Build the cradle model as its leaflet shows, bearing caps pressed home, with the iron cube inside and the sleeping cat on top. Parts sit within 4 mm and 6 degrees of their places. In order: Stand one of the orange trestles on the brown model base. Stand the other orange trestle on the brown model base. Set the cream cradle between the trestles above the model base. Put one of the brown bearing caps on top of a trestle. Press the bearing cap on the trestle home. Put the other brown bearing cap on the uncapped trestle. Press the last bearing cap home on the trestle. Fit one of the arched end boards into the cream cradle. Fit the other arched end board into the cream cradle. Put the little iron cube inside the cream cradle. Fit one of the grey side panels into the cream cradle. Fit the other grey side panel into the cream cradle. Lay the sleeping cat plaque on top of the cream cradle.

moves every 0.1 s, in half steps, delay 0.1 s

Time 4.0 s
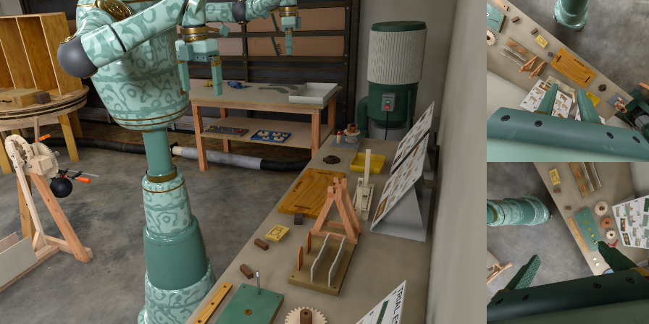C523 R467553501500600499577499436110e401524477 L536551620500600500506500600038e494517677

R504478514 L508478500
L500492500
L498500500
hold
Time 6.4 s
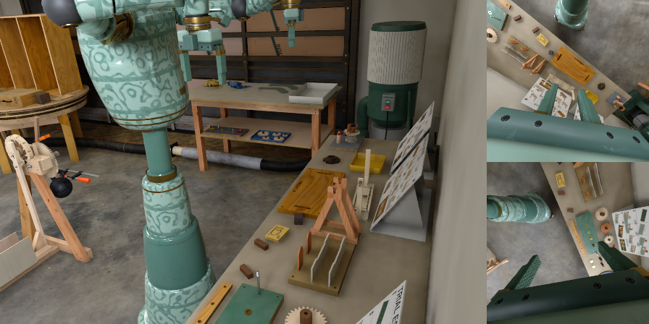C523 R468550504500600500581500441110e400496478 L537547620500600500505500600038e494513674

Re498458510
hold
hold
hold
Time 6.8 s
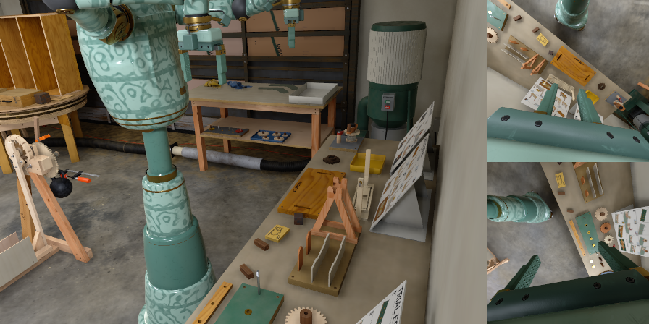C523 R468550504500600500581500441110e400489479 L537547620500600500505500600038e494513674

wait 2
Le500476510
Le500458512
L500498502e496452516
Le496450510
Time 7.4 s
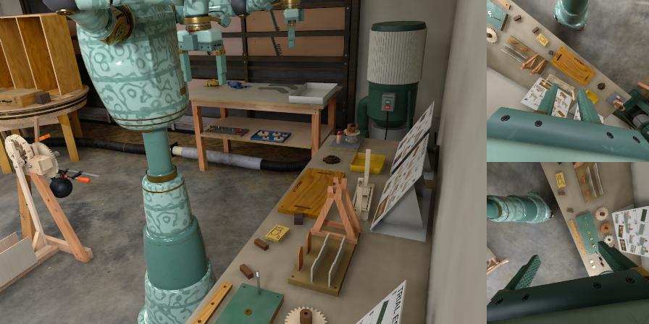C523 R468550504500600500581500441110e400490479 L537547620500600500505500600038e494509675

Le494450508
L500498500e492452504
Le492454500
L500498502e490454498
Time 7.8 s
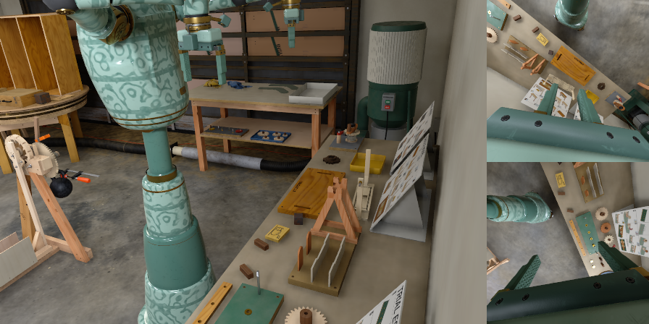C523 R468550504500600500581500441110e400489479 L537547620500600500505500600038e493498677

Le492470500
hold
hold
hold
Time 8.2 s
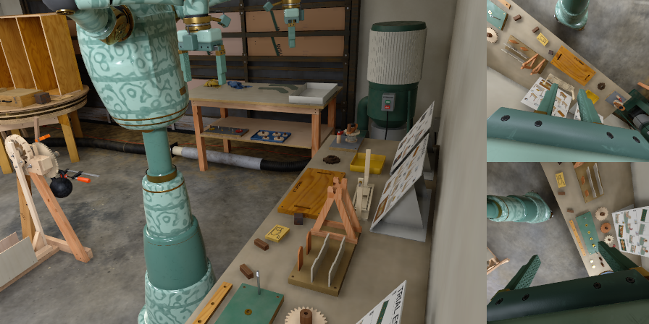C523 R468550504500600500581500441110e400489479 L537547620500600500505500600038e492492676

hold
R500504500 L500504500
R500512500e502518498 L498512500e500514502
R498520500e500534498 L498520500e500524502
R498526500e500542498 L500526500e500532502
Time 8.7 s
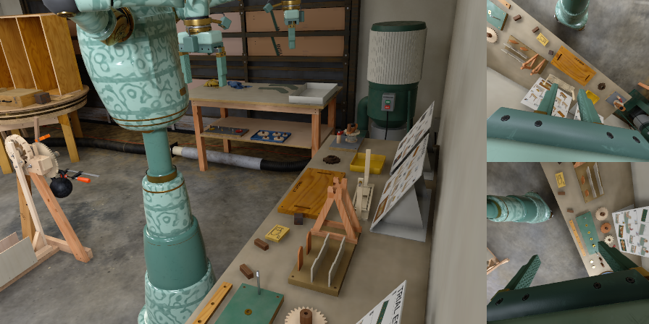C523 R468552504500600500581500441110e400491479 L537549620499600500505500600038e492493676

R500530502e502546498 L500530500e500536502
R500538502e502552498 L498538500e502542502
R498546500e500556496 L500546502e502546504
R498546500e500550496 L500546502e502544504
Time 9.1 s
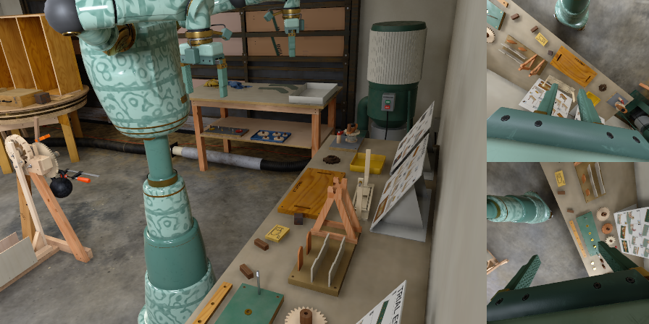C523 R468559504500600500581500441110e400501478 L537557620499600500505500600038e492501676

R500538500e500540498 L500538500e500536502
R498534502e500540500 L498536500e500536502
R498534500e500544500 L498534500e500538502
R498538500e500546498 L498538502e500540502
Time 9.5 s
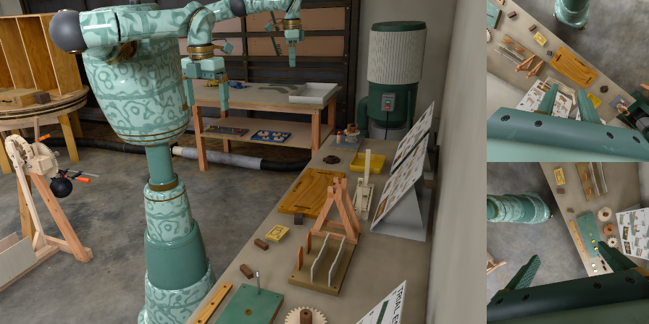C523 R468568504500600500581500441110e400510478 L537565620500600500505500600038e493510677

R500538500e502544500 L500536502e500538502
R500538502e502544500 L500538500e500540502
R500538502e502544500 L500536500e500540502
R498536500e500544500 L498538500e500540502
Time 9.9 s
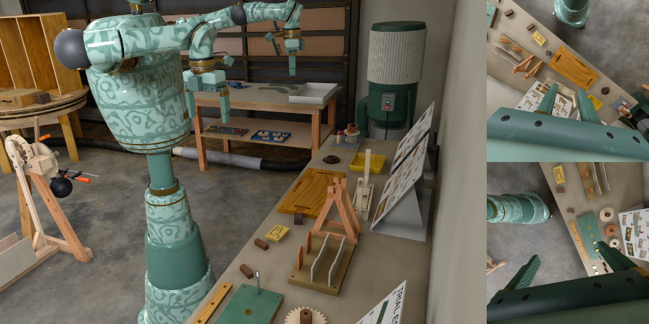C523 R468576504500600500581500441110e400520477 L537574620500600500505500600038e493518677

R498540500e500546500 L498540500e500542502
R498540500e500548500 L498540500e500542502
R500542500e502548498 L500542500e500544502
R500538500e502544498 L500538502e500540502
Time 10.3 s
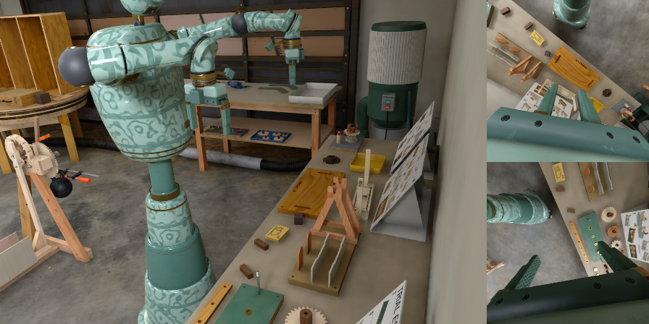C523 R468585504500600500581500441110e400530477 L537582620500600500505500600038e493527677

R500536502e500542500 L500538502e500538502
R498540502e500548500 L500542500e502542502
R498540500e502546498 L498540500e502542502
R500536500e500538500 L500532500e502534502
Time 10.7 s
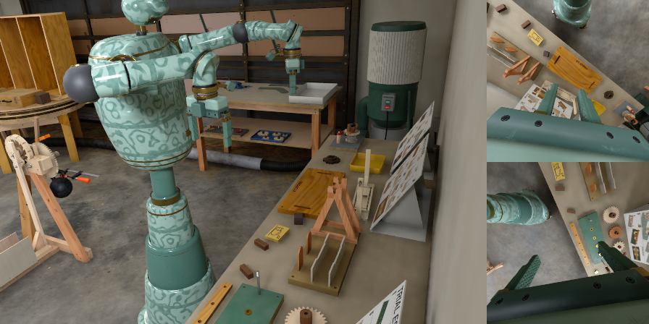C523 R468593504500600500581500441110e401539477 L537591620500600500505500600038e493536677

R500532500e502536500 L500530500e500532502
R498534500e502540500 L498536500e502536502
R498534500e500538500 L498534500e502536504
R500532500e502538500 L500532500e502534502
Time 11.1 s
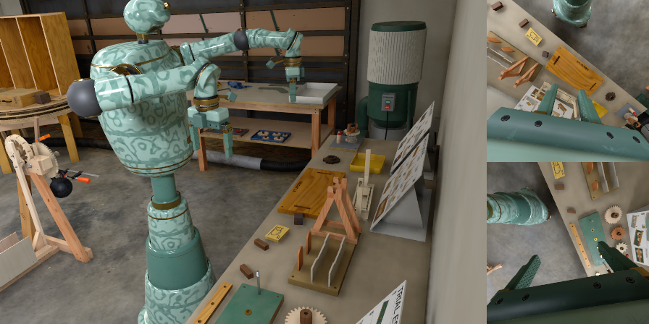C523 R468601504500600500581500441110e401548477 L537598620500600500505500600038e494543677

R500532500e502538500 L500530500e502532502
R498532500e502536500 L500532500e502532502
R498526500e502532500 L498528502e502528502
R500530502e502536500 L498530502e502532504
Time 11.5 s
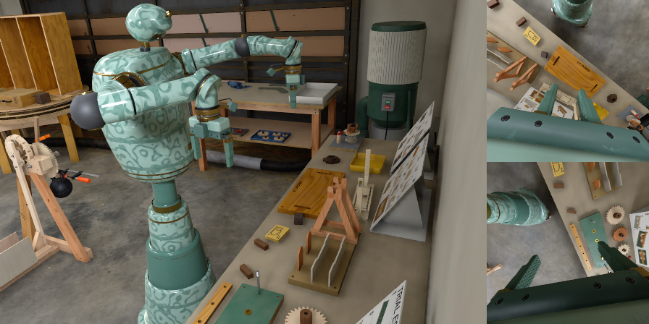C523 R468608504500600500581500441110e401556476 L538605620500600500505500600038e494550678

R500534502e502540500 L500534500e502536502
R498540500e502546498 L500540500e502542502
R500542500e502550498 L500542500e504542504
R500536500e502544498 L498536500e502534504
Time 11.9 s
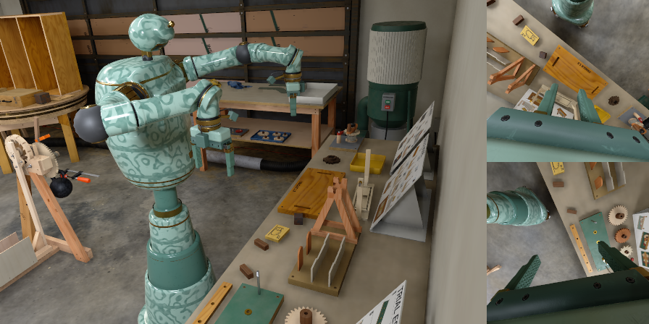C523 R468615504500600500581500441110e401564476 L538613620500600500505500600038e495558678

R498534500e502540498 L498534500e502534502
R498540500e502546498 L500540500e504542502
R498540502e504548498 L500540500e504542502
R500542500e504548498 L500542500e504540504
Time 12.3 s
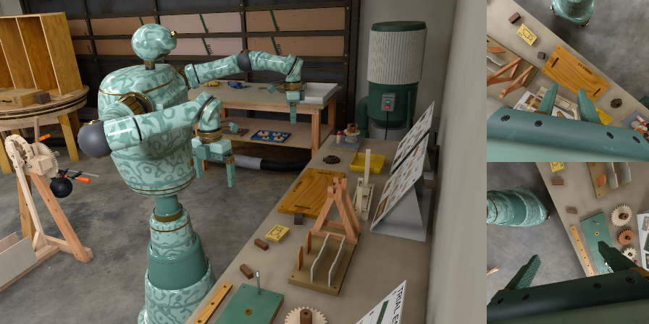C523 R468624504500600500581500441110e401574476 L538621620500600500505500600038e496566679

R500540500e502548498 L498540502e506540506
R498536500e502544498 L498536502e504538506
R498536500e502544498 L500536500e506536504
R500534500e504542498 L500534500e504534502
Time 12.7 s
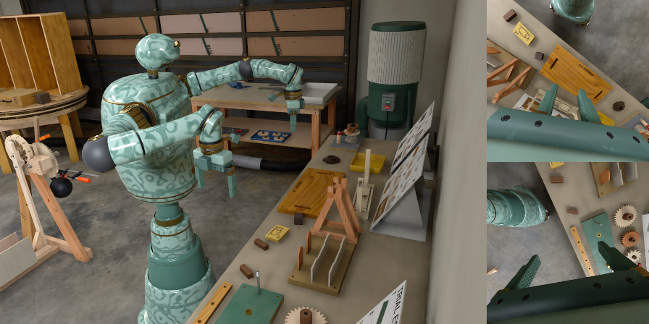C523 R468632504500600500581500441110e402584475 L537630620500600500505500600038e497574680

R500534500e504542498 L500532500e504532504
R498530502e504544498 L498528500e504532506
R498522502e504540498 L498522500e504528504
R498514500e502528498 L498514500
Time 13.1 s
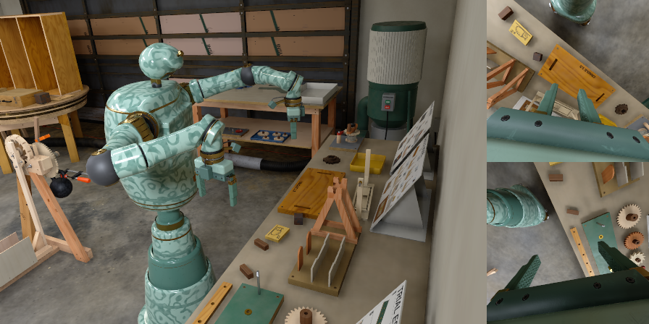C523 R468639504500600500581500441110e402593475 L537636620500600500505500600038e498582680

Re502512500
hold
hold
hold
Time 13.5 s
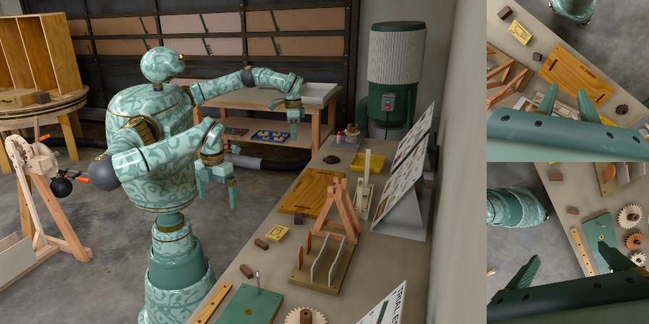C523 R468640504500600500581500441110e402596475 L537637620500600500505500600038e498584680

hold
hold
B501500499
B503501495
B507502490
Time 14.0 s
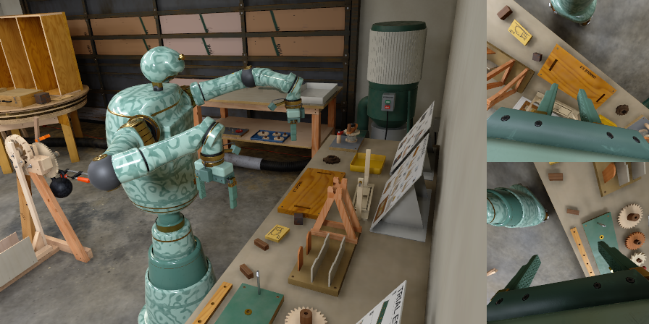C523 R468640504500600500581500441110e402596475 L538637619500600500505500600038e498584680

B512504485
B515505480
B518505475
B521506471
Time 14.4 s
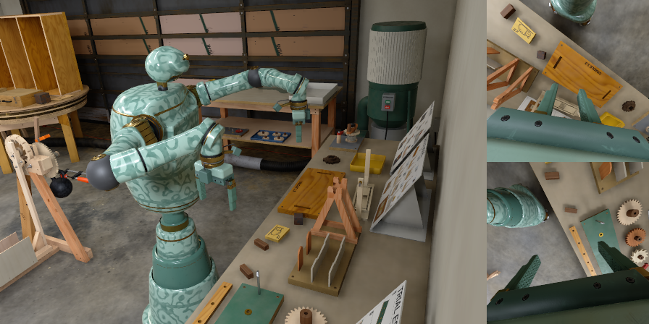C523 R468640501500600500578500437110e401596475 L543638613500600500510500599038e506584677

B524507468
B526507465
B527507463
B528508462
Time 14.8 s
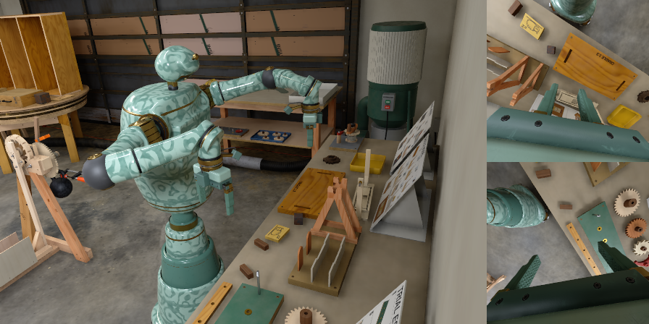C523 R467640496500600500571500430110e398596477 L553638600500600500520500598038e521584667

B528508462
B528508462
B527507463
B526507465
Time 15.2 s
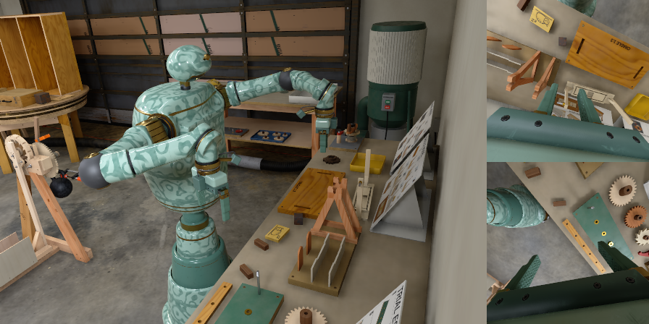C523 R466640490500600500563500422110e395596478 L563638584500600500531500595038e539584654

B524507467
B522506471
B519505475
B515504480
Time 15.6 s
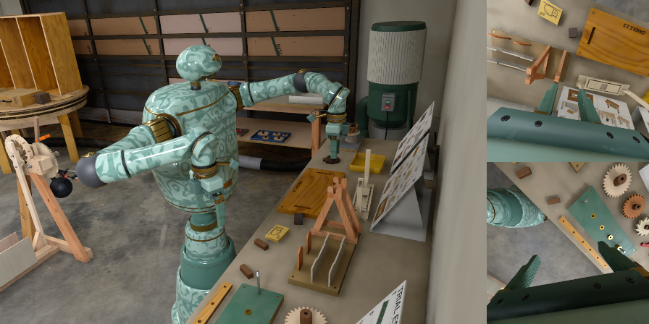C523 R464640485500600500555500417110e393596480 L569638569500600500540500592038e552584641

B511504484
B508503489
hold
hold
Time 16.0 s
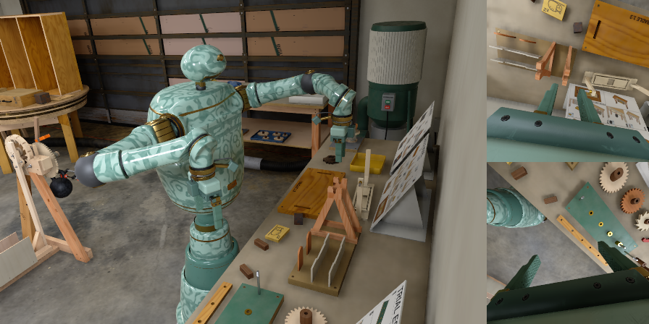C523 R463640483500600500552500414110e391596481 L572638562500600500543500590038e559584634

hold
hold
hold
hold
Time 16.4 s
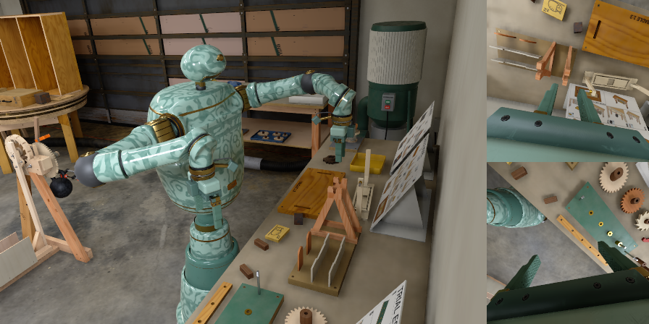C523 R463640483500600500552500415110e391596481 L572638563500600500543500590038e559584634

L500514500
L500532500
L500550500
L502556500
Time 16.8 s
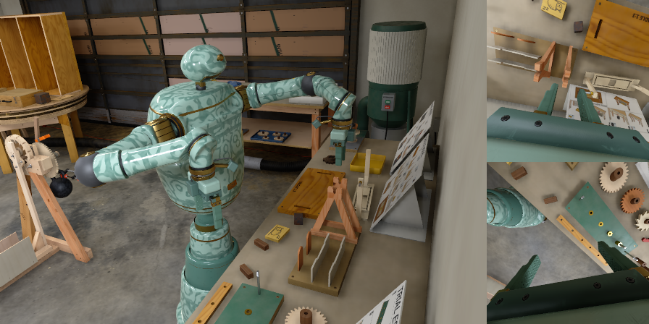C523 R463640483500600500552500415110e391596481 L572642562500600500543500590038e560586634

L500552500
L500538500
L500520502
hold
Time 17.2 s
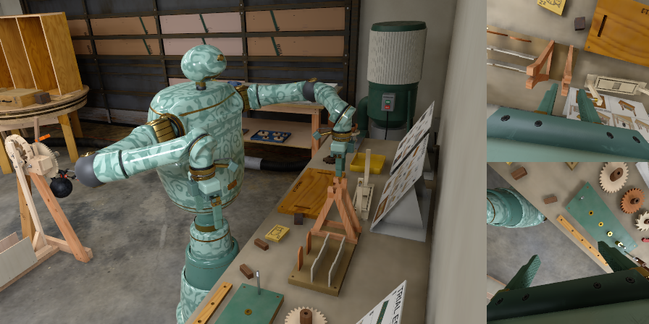C523 R463640483500600500552500415110e391596481 L572652562500600501543500590038e561592633

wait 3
L498498500
hold
hold
L500498502
hold
hold
L498514496
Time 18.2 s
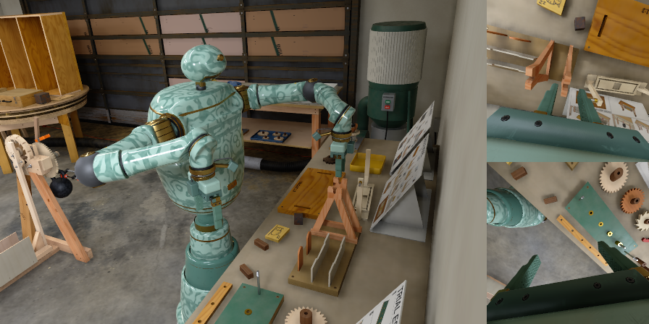C523 R463640483500600500552500415110e391596481 L572652563500600500543500590038e561592634

L498534494498502500500
L498552496
L500562498
L500554500
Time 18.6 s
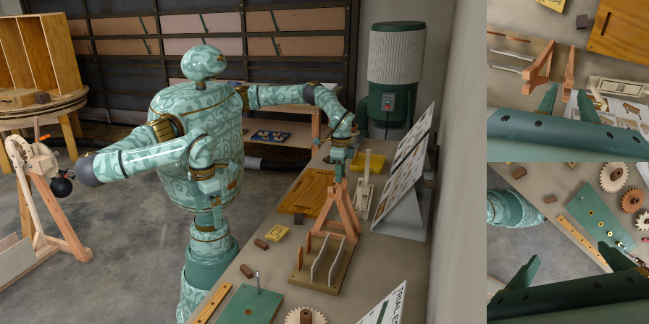C523 R463640483500600500552500415110e391596481 L572658562500600500544500590038e561596633

L500540500
L498524500
L498512500500500500462
hold
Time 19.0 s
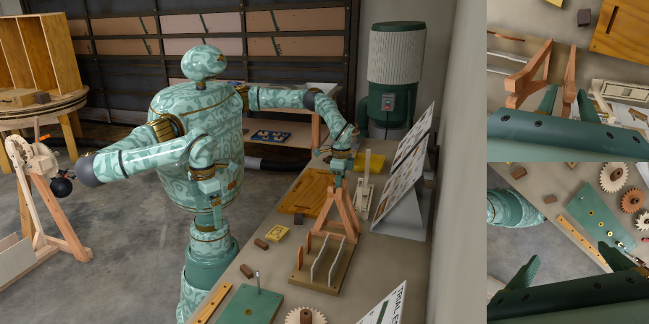C523 R463640483500600500552500415110e391596481 L572668561499600500544501590038e561602632

L500500500
hold
L500496500
L500480500
L498460502
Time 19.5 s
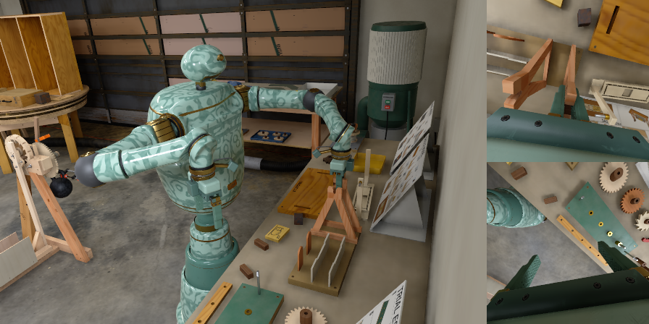C523 R463640483500600500552500415110e391596481 L572668561499600500544500590012e561602632

L496452512
L497454526
L495456554
L492460582
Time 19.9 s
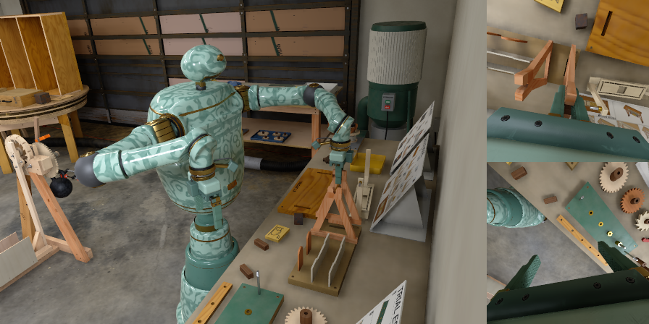C523 R463640483500600500552500415110e391596481 L571660564500600499544501590012e562597636

L490468606
L493476618
L497484622
L501490622
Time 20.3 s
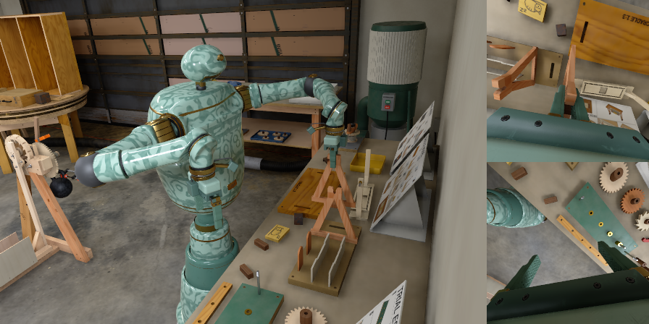C523 R463640483500600500552500415110e391596481 L570652584500600499544501590012e564592657

L505494624
L509496626
L513498626
L515500624
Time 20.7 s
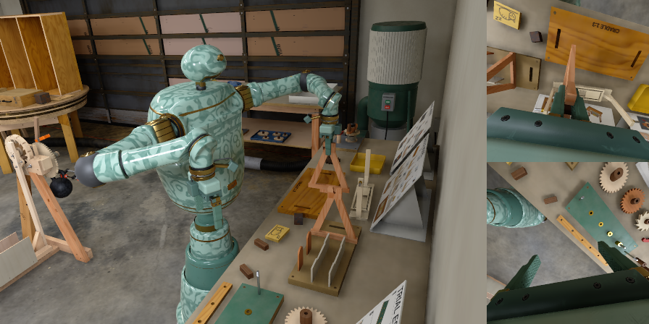C523 R463640483500600500552500415110e391597481 L571651610500600499544501590012e559593682

L515504624
L515506624
L515508624
L517512624
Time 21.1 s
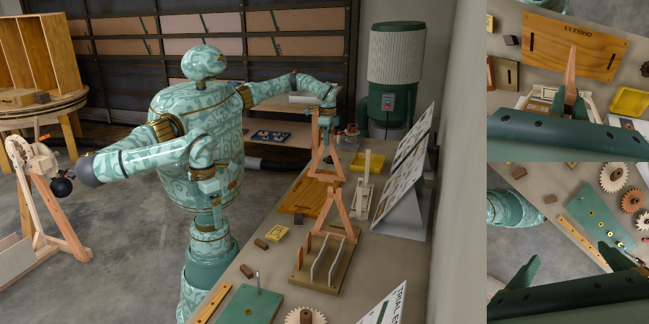C523 R463640483500600500552500415110e391597481 L574651636500600499544501590012e547597703

L517520624
L515528620
L513534612
L510536600
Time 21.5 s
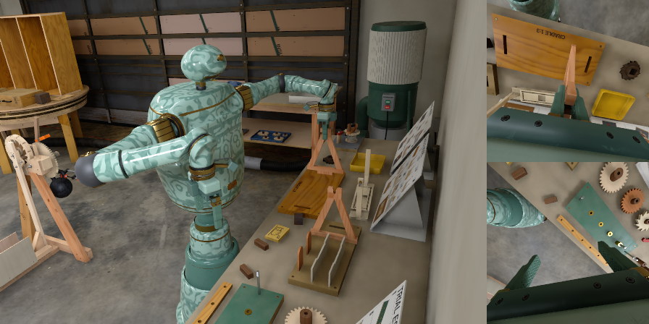C523 R463640483500600500552500415110e391596481 L578655661500600499544501590012e533602718

L508530576
L505522550
L503510526
hold
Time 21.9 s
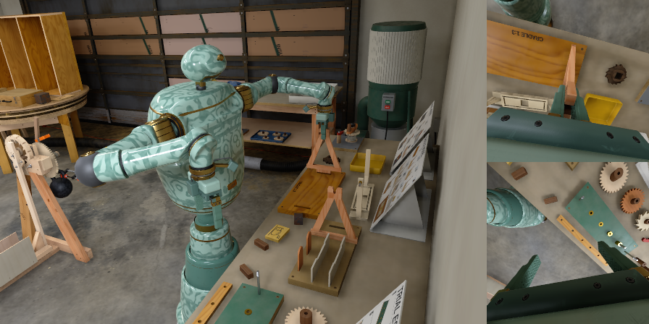C523 R463640483500600500552500415110e391596481 L580662677500600499544501590012e524604723

L500498500500498500500
hold
hold
L502502500
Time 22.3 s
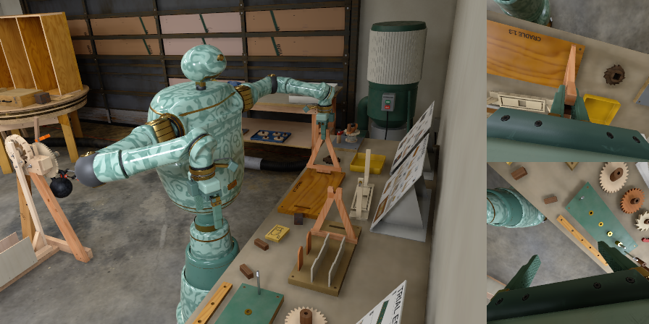C523 R463640483500600500552500415110e391596481 L580662678500600500543500590012e523604724

L506506500500502500500
L504514500
L502520500e502506496
L500522502e500506498
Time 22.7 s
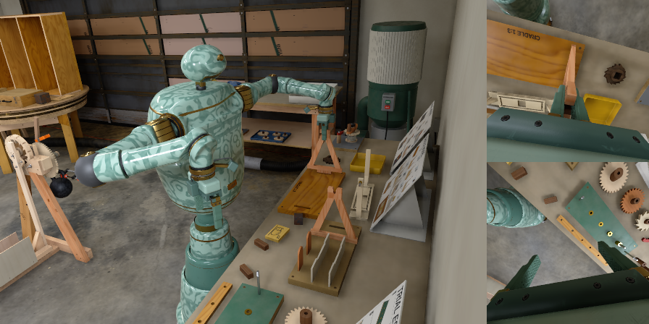C523 R463640483500600500552500415110e391596481 L581664678500600500544500590012e524604723

L500520500e500506498
L498512500
hold
hold
